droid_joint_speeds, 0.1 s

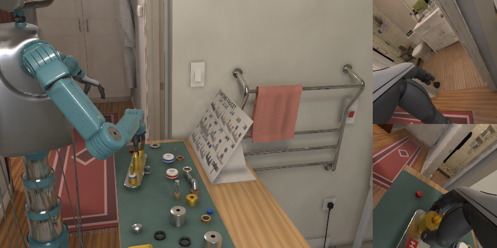R joints 25 39 -52 105 41 -51 0, 397 -125 63, 0 0 -100, 65 76 0, 38, tips 15 20 124, 24 73 125, 7 73 125. L joints 49 79 -80 131 23 -62 83, 372 335 162, 0 0 -100, -98 -20 0, 96, tips 15 12 123, 21 -106 124, 4 -106 125. Torso joints 481. Base. Camera -210 -1383 780, 52 76 -39, 83 -55 2

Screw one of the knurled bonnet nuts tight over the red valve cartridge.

[-0.34, -0.22, 0.26, 0.20, -0.92, -0.34, 1.02, 0.76, 0.000, 0.000, 0.000, 0.000, -0.013, 0.000, -0.002, -0.016, 0.007, 0.00, -0.01, 0.00, -0.01, 0.01, 0.00, -0.01, 0.00, 0.000, 0.000, 0.000, 0.000, 0.000, 0.000, 0.000, 0.000, 0.000, 0.000, 0.000, 0.000, 0.00]
